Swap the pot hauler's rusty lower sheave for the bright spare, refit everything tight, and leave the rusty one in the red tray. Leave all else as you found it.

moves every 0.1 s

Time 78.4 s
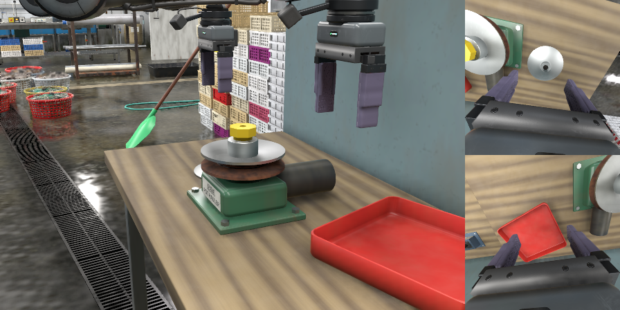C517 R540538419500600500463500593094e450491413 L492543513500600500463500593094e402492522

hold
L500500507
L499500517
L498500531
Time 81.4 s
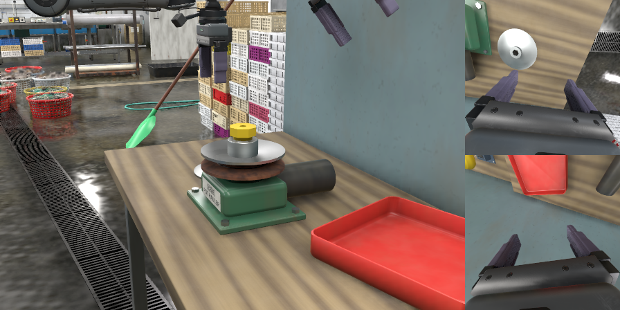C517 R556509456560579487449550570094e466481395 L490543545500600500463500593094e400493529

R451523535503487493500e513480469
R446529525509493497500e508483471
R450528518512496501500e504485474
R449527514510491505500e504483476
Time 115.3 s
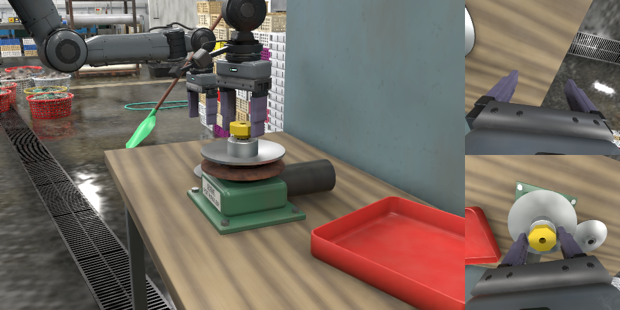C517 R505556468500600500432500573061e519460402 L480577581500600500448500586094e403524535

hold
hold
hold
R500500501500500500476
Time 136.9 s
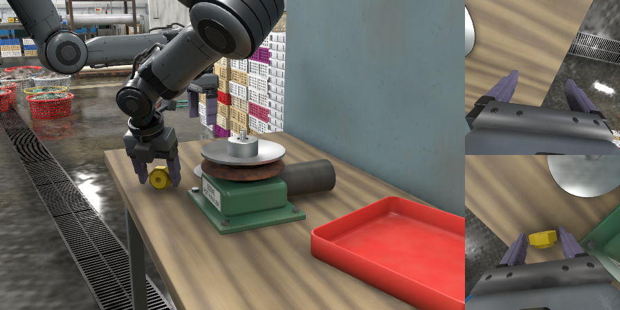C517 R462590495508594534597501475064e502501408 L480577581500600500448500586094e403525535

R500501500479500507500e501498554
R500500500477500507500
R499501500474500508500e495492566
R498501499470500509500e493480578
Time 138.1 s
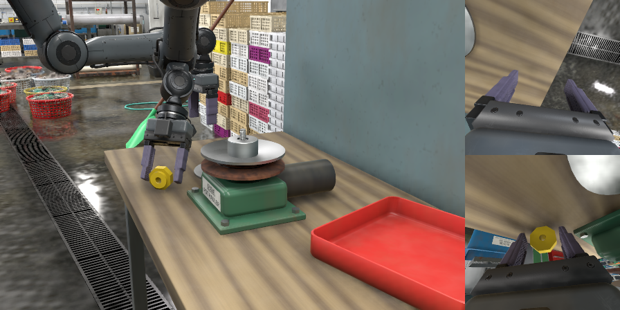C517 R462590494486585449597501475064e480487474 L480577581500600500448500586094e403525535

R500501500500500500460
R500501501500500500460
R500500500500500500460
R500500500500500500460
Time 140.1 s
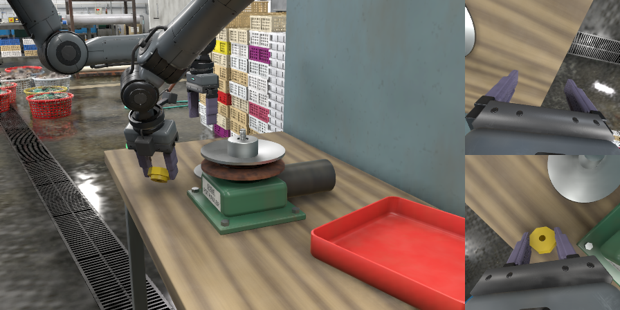C517 R462587496510591541597501474047e511483429 L480577581500600500448500586094e403525535

R500501501518499495500e497514468
R500501500517499494500e494516477
R500500500517499494500e490520483
R500501501518499494500e485526483
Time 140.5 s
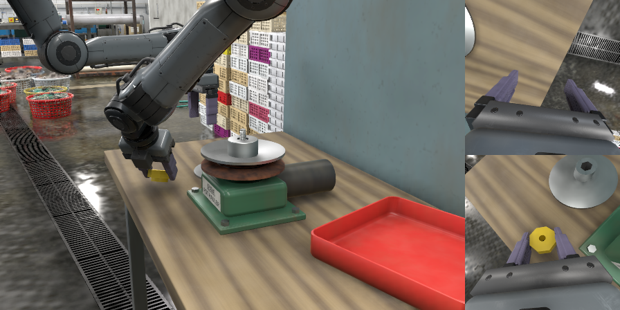C517 R462586496515576563597502475047e510490418 L480577581500600500448500586094e403525535

R500501501522500493500e476535480
R500502500523500492500e471538478
R500504499517499493500e476529483
R500507500509499496500e484518490
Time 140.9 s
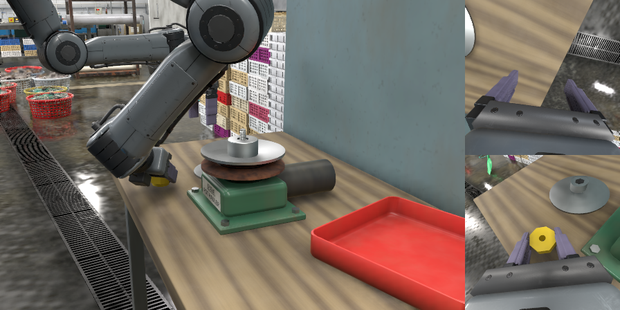C517 R462588496520555581597501475047e500503409 L480577581500600500448500586094e403525535

R500508502504499498500e489511494
R499507501e493507495
R498504500
hold
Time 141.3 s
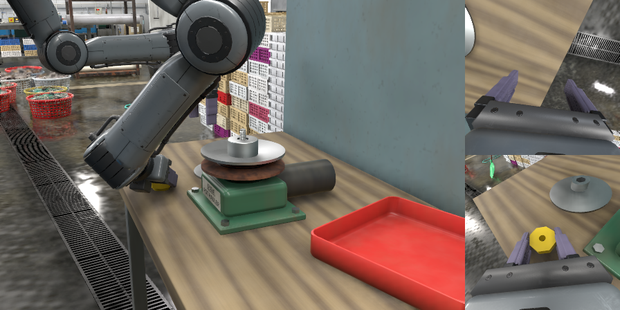C517 R462590496521553582597501475047e497506406 L480577581500600500448500586094e403525535

hold
R500501500500500500532
hold
hold
hold
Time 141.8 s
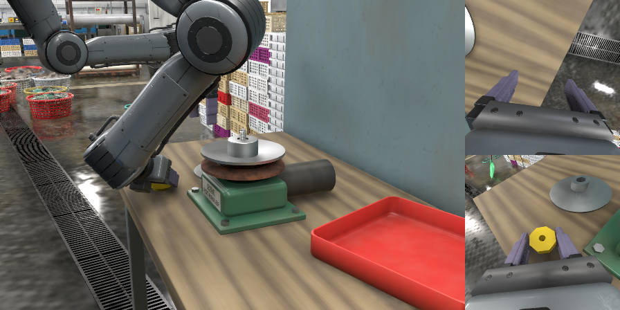C517 R462590496521553582597501475060e497506406 L480577581500600500448500586094e403525535

hold
hold
hold
hold
R500498500499500501500
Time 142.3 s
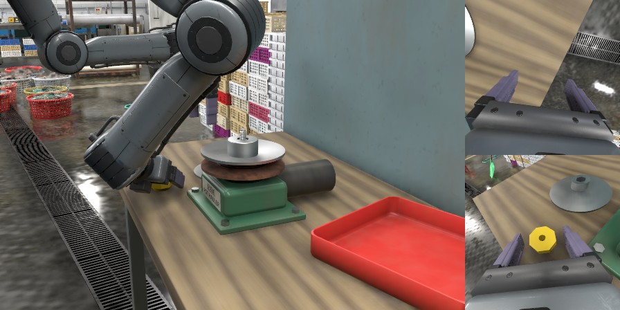C517 R462590496521553582597501475079e497506406 L480577581500600500448500586094e403525535

R500491500496500501500e504494490
R500483499491500502500e507489481
R500473497486500505500e510482473
R500466497484500505500e510480473
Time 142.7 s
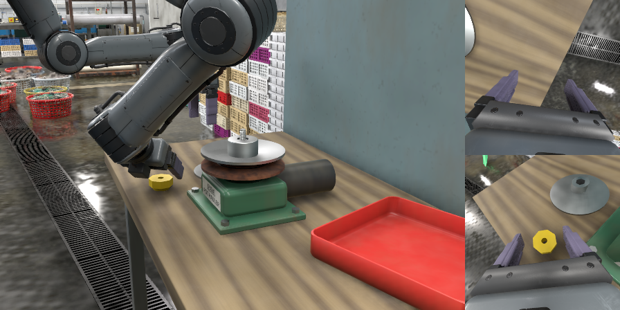C517 R462583496519564574597501475079e500502399 L480577581500600500448500586094e403525535

R500469497486500504500e511481484
R500476498488500504500e512482495
R500479498489499504500e512482499
R501479498489499503500e513483505
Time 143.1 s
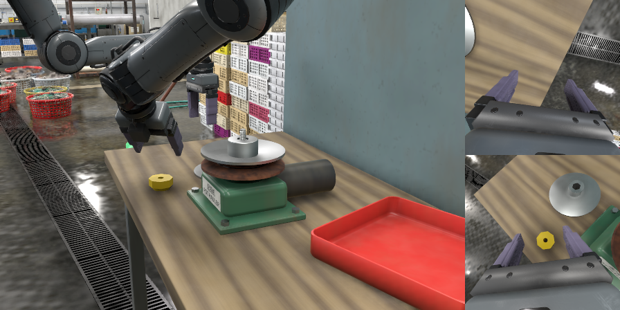C517 R462571495515578560597501475079e505494395 L480577581500600500448500586094e403525535

R503481496489499503500e513485511
R504483495490499503500e513486517
R506484494490499503500e512487523
R506485494489499503500e514486530
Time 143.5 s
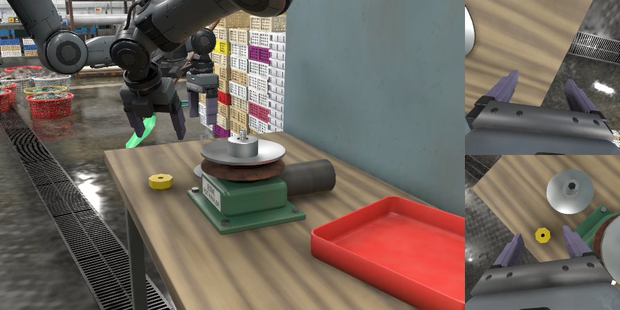C517 R464562493511587548597500477079e510487402 L480577581500600500448500586094e403525535

R506485493489499503500e514481534
R515482488485497504500e516471531
R526477480480494505500e518453527
R534478474479494505500e518440517
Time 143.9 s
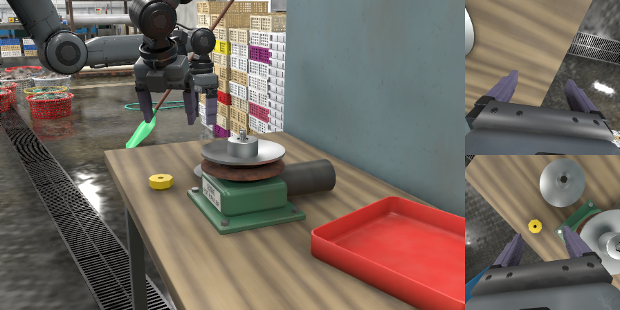C517 R471554488506595529598500482079e517474414 L480577581500600500448500586094e403525535

R537482473481494504500e513443506
R537489474485494503500e507459494
R536494477490494503500e503469486
R536498478493494502500e501476483
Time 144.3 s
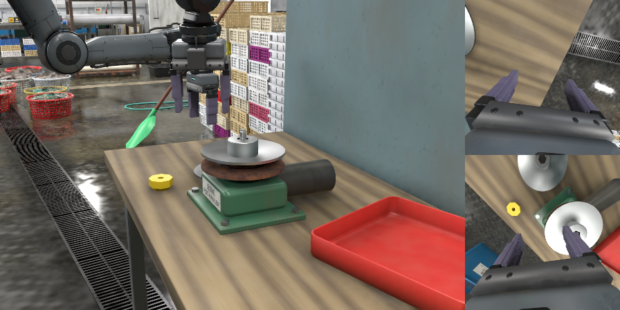C517 R488548477501600508600500491079e521454412 L480577581500600500448500586094e403525535

R537499478494495501500
R533503480496496500500
R528507483497496500500
R518514489498497500500
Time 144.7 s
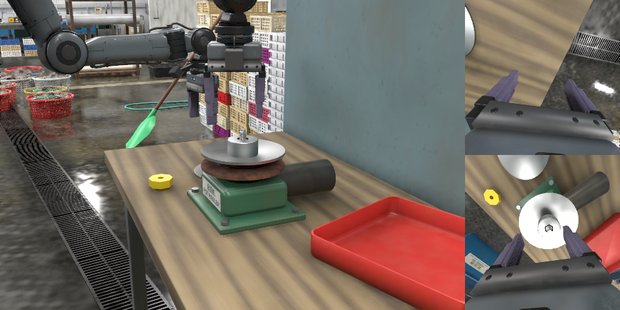C517 R503549469500600501600500498079e521450404 L480577581500600500448500586094e403525535

R508521496
R502524499499500500500
R500523500
R500519500
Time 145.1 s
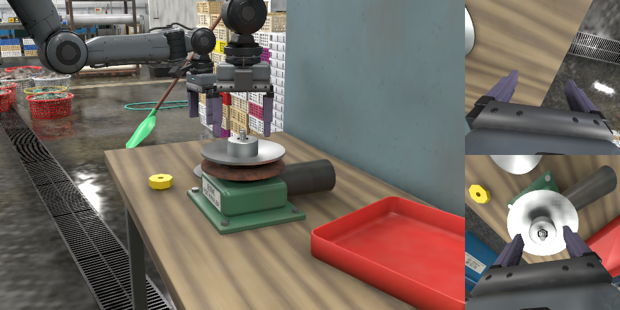C517 R505559468499600500600501499079e520456405 L480577581500600500448500586094e403525535

R500515500
R499509500
R500503500
hold
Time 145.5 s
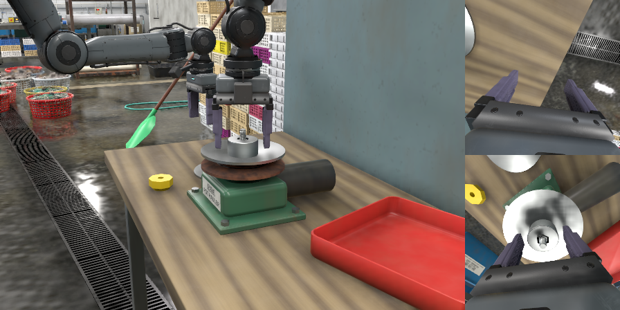C517 R505563468500600500600500499079e520458406 L480577581500600500448500586094e403525535

hold
R500500500500500500460
R500500500500500500460
R500500500500500500460
hold
R500500500500500500460
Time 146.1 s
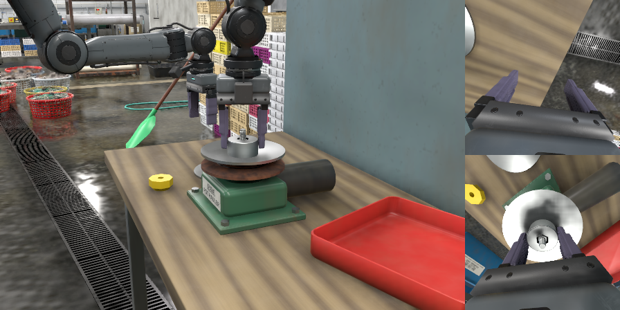C517 R505563468500600500600500499057e520458406 L480577581500600500448500586094e403525535

R500500500500500500490
R500499500500500500490
R500492500500500500490
R500482500
R500470501
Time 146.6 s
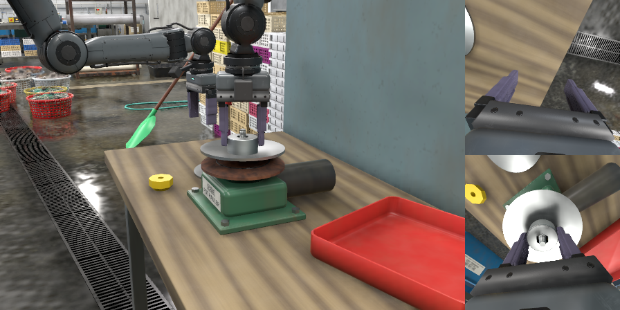C517 R505561468500600500600500499057e520457405 L480577581500600500448500586094e403525535

R501463501
R501463498
R501464495
R499472482e496477478
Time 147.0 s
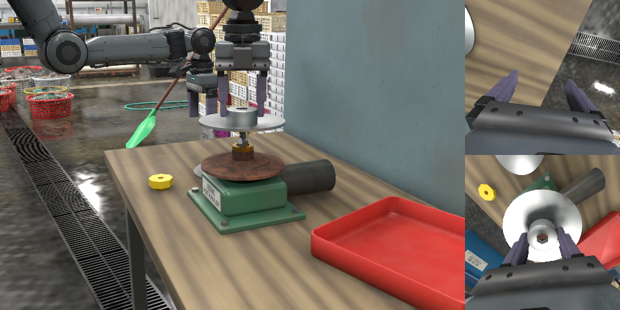C517 R505546467500600500600500499057e520449401 L480577581500600500448500586094e403525535

R497482465e492480463
R495492452500500500500e486491451
R494497448e481500447 Le501501500
R494501448e476503448
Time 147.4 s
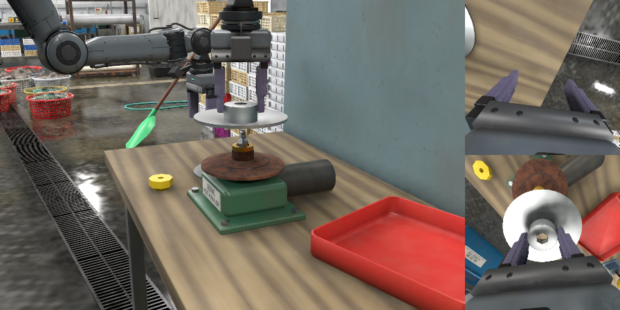C517 R504542448500600500600500499057e515445382 L480577581500600500448500586094e403525535

R495504449
R495510450
R495517452
R495526458
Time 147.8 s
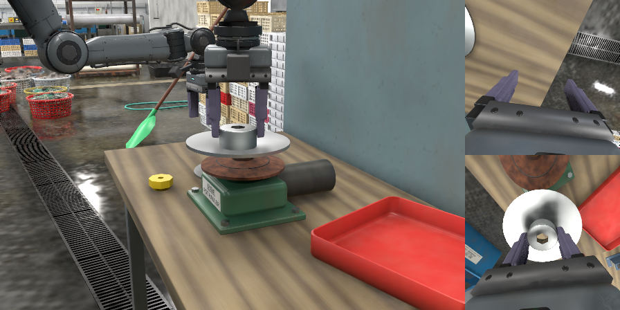C517 R502548426500600500600500499057e502449359 L480577581500600500449500586094e403525535

R496533464
R498539473
R499543481
R500545490
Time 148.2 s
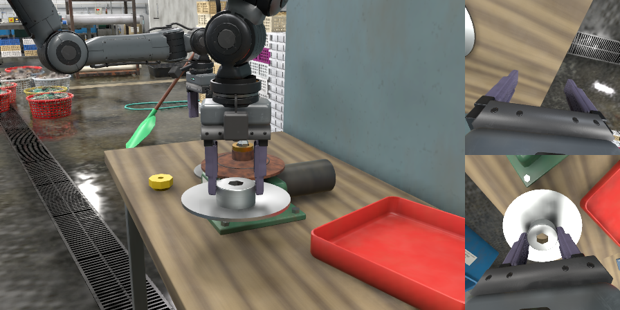C517 R501567413500600500600500499057e497454353 L480577581500600500448500586094e403525535

R500545496e509520512
R500537499e508519512
R500525500
R502514501
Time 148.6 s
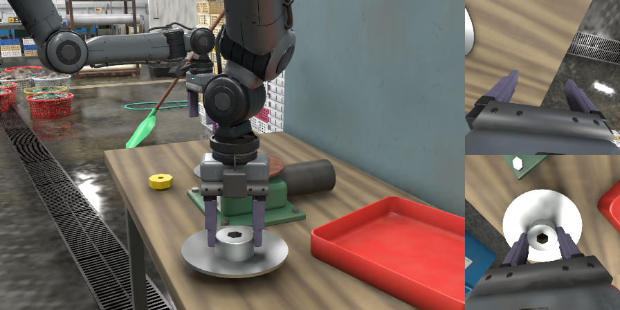C517 R501585412500600500600500499057e500462359 L480577581500600500448500586094e403525535

R501509501
R500504500
hold
hold
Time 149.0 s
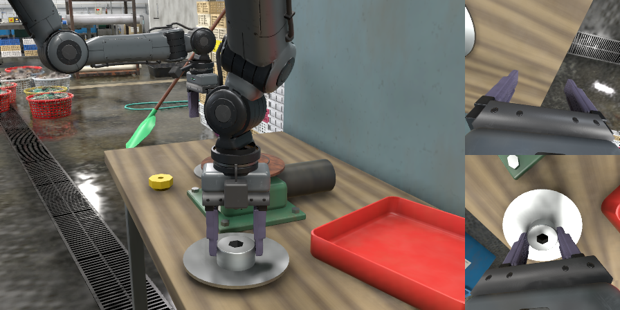C517 R501588412500600500600500499057e501463360 L480577581500600500448500586094e403524535

R500504500500500500515
hold
hold
hold
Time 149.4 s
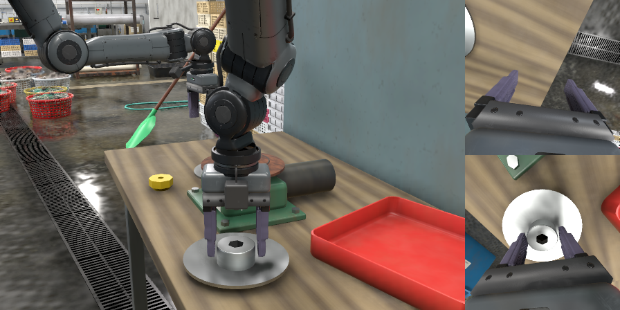C517 R501589412500600500600500499070e501463360 L480577581500600500448500586094e403524535

hold
hold
R500496499
R500486500
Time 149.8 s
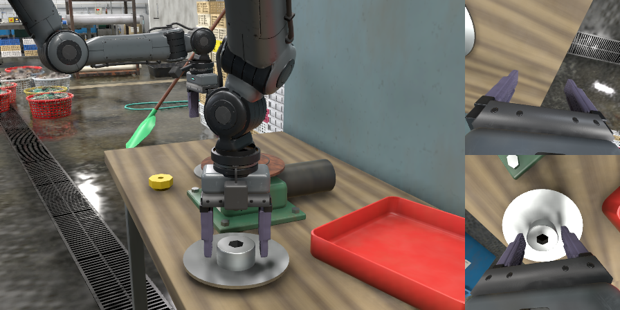C517 R501588412500600500600500499072e501464360 L480577581500600500448500586094e403525535

R500474501
R500461503
R501452507
R502450514500501500500
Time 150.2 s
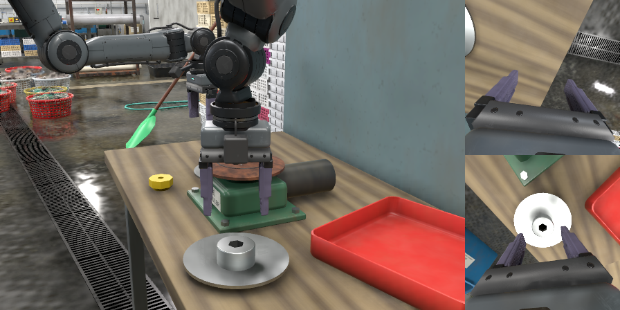C517 R501570414500600500600500499072e497457354 L480577581500600500448500586094e403525535

R503453522500502500500
R504459532500502501500
R505466541499503501500e530492532
R506475548499504500500
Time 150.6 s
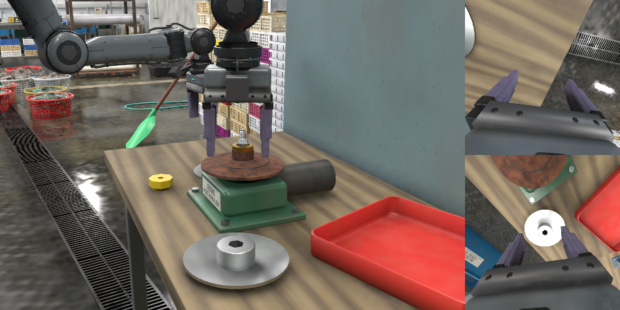C517 R503553430500600500600500495072e503453361 L480577581500600500448500586094e403525535

R506483551500504500500
R505490553500504501500
R506495553500504500500
R506499554500504500500
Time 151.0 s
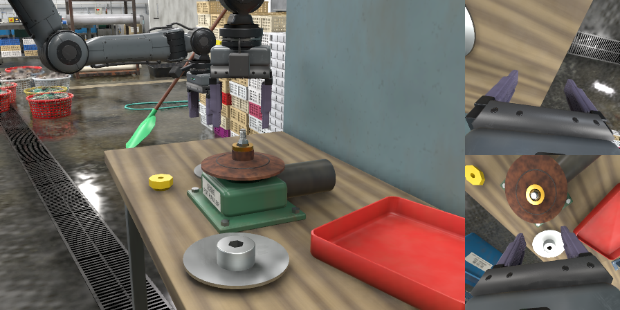C517 R504549453500600500599500489072e516453383 L481577581500600500448500586094e403525535

R506504549500503500500e516503551
R504511539500502500500e511503541
R503518525501502500500e505508527
R501525511e501514514
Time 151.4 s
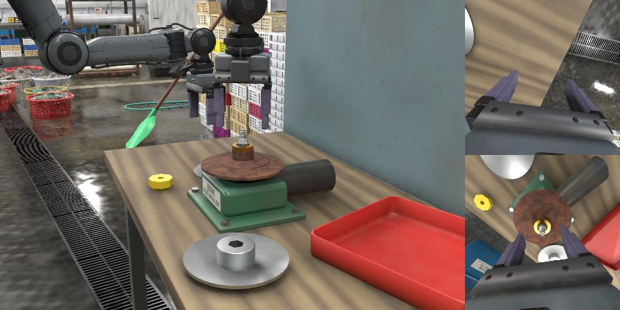C517 R505555468499600500599501485072e520456402 L480577581500600500448500586094e403525535

R500528503e499515506
R500524500500500500500e498515503
R500515499e499508501
R500507500e500502501
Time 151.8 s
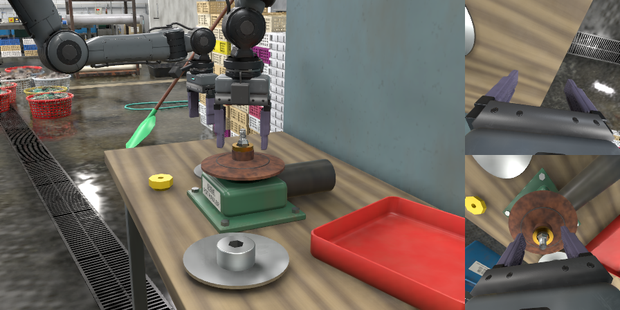C517 R505564468499600500599501485072e519461404 L480577581500600500448500586094e403525535

Re500501500
hold
hold
R500500499500500500460
R500500499500500500460
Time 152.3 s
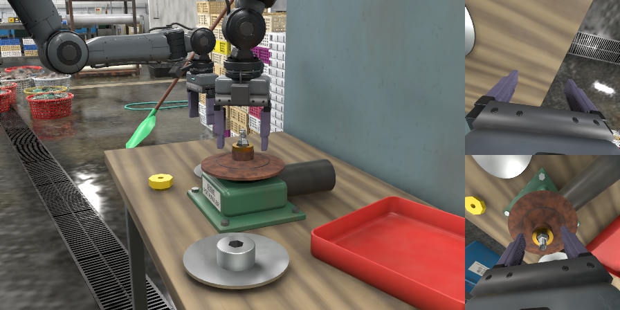C517 R505564468500600500599500485072e519461404 L480577581500600500448500586094e403525535

R500500500500500500460
hold
hold
R500500500500500500460
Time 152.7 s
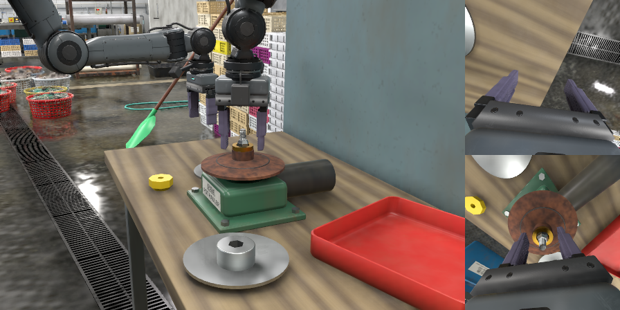C517 R505564468500600500599500485050e519461404 L480577581500600500448500586094e403525535

R500500500500500500460
R500500500500500500490
R500497500500500500490
R500487500500500500490
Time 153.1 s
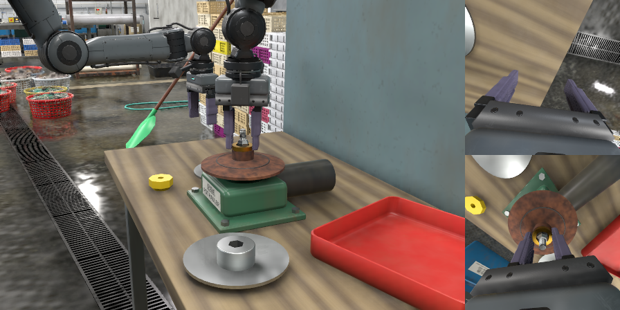C517 R505563468500600500599500485038e519461404 L480577581500600500448500586094e403525535

R500477500
R500472500
R504471504
R511478515e503483513
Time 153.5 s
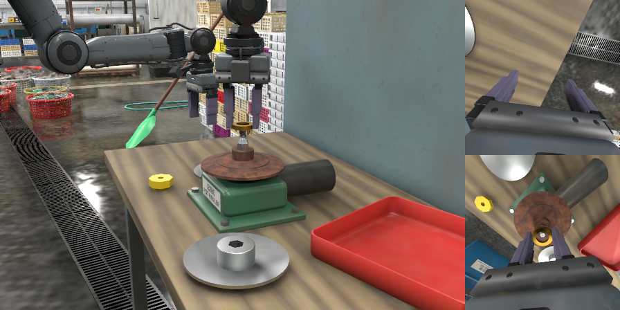C517 R506552469500600500599500485038e520455403 L480577581500600500448500586094e403525535

R520486527e505481527 Le499500500
R527493537e504487537
R530499540e502497540
R531502542e499502540
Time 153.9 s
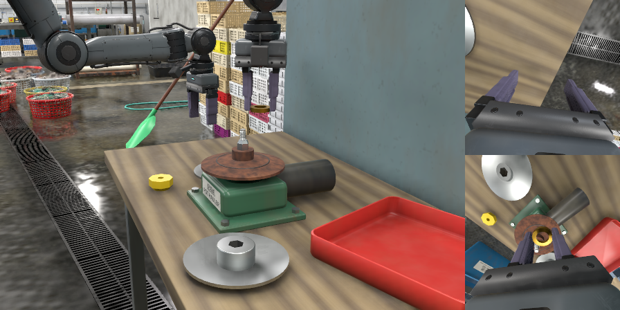C517 R516548484499600500599501485038e521450417 L480577581500600500448500586094e403525535

R531507541e497504543
R530514540
R528523537
R523533530500500499500
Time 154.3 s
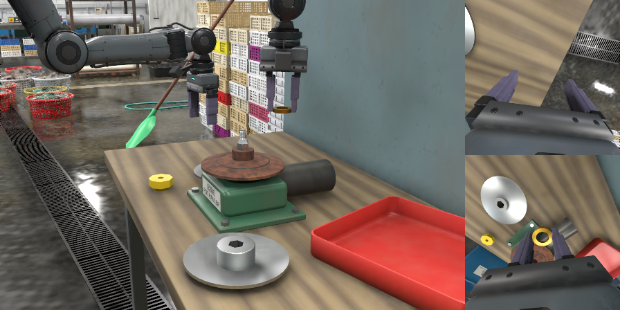C517 R528554502499600500599501485038e517454437 L481577581500600500448500586094e403525535

R518542523
R512548515
R507551509
R504551504
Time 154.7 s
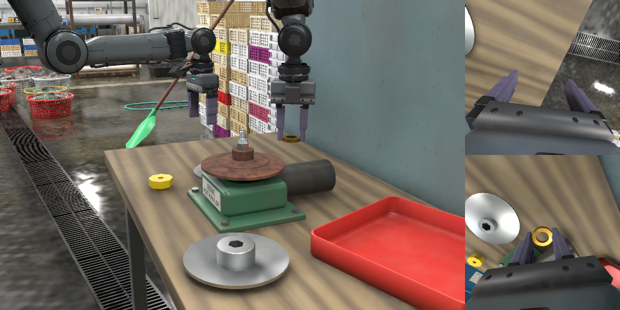C517 R534574510499600500599501485038e508467452 L480577581500600500448500586094e403525535

R501547501
R500537500
R500526499
R500518499
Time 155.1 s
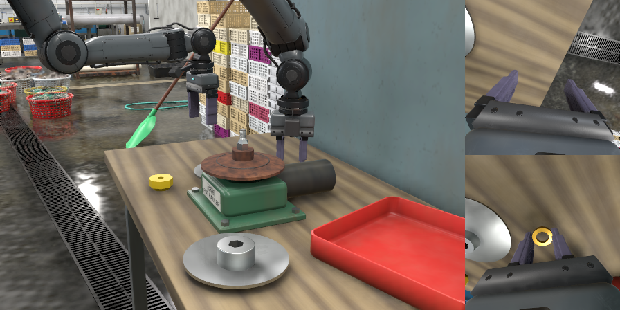C517 R534590511500600500599500485038e498480460 L480577581500600500448500586094e403525535

R500512499
hold
hold
hold
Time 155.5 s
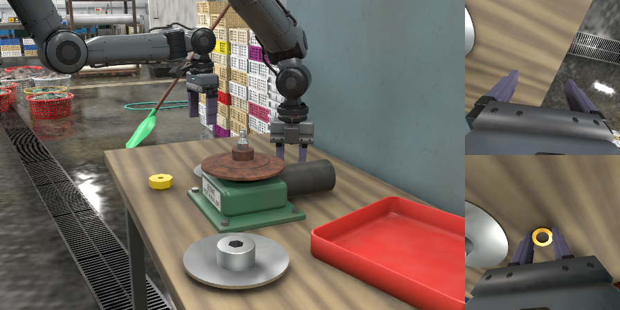C517 R534593510500600500599500485038e495482462 L481577581500600500448500586094e403525535

hold
R500500500500500500519
hold
hold
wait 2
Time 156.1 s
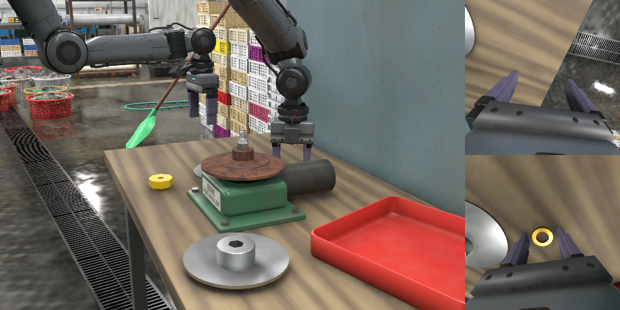C517 R534594510500600500599500485057e495482462 L480577581500600500448500586094e403525535

hold
R500498500
R500488500
R501476499
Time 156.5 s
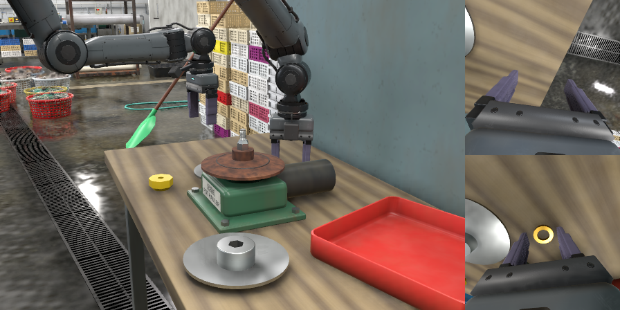C517 R534590510500600500599500485057e498480460 L480577581500600500448500586094e403525535

R501462499
R499453499
R497450496
R493451492
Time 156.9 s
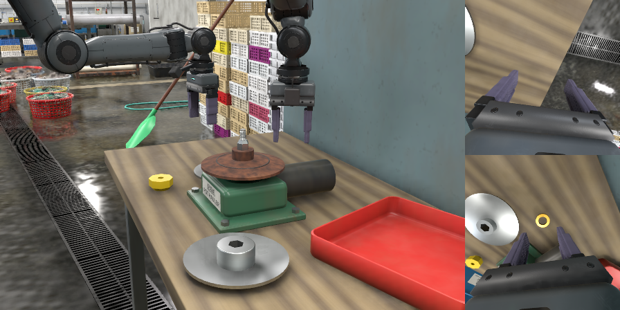C517 R533570509500600500599500485057e510466450 L480577581500600500448500586094e403525535

R489453485
R484458479
R479466471
R474475466
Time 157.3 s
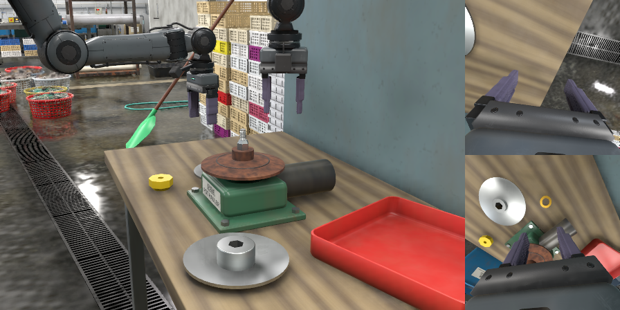C517 R528554500501600500599499485057e518455434 L481577581500600500448500586094e403525535

R471484462
R469492460
R468496459
R469500460e500495464
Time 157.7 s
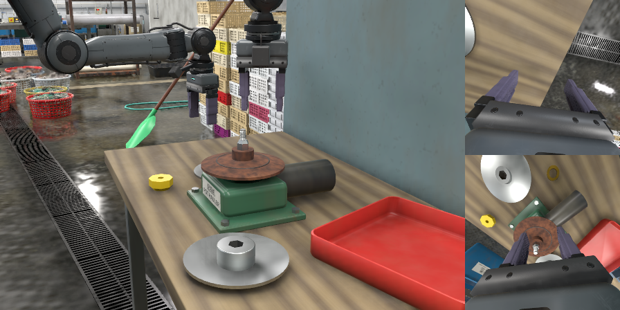C517 R514548480501600500599500485057e521452415 L480577581500600500448500586094e403525535

R471505462e498495469
R476510468e498501474 Le500500500
R485519481e498510487
R493528491e499515498
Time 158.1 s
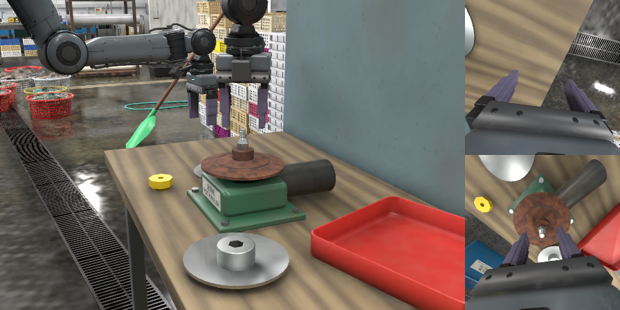C517 R505555468500600500599500485057e520453404 L480577581500600500448500586094e403525535

R498530498e498520503
R500530500
R500523500
R500515500
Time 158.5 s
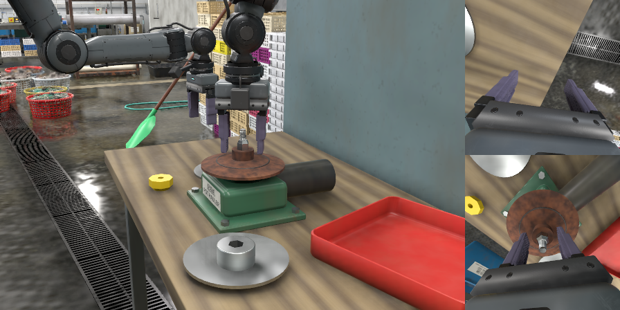C517 R505566468500600500599500485057e520460406 L480577581500600500448500586094e403524535

hold
R500501500
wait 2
R500500500500500500460
R500500500500500500460
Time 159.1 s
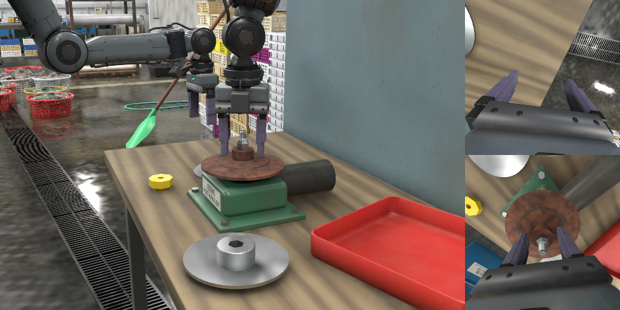C517 R505567468500600500599500485057e520461406 L480577581500600500448500586094e403524535

R500500500500500500460
R500500500500500500460
R500500500500500500490
R500500500500500500490
R500497500500500500490
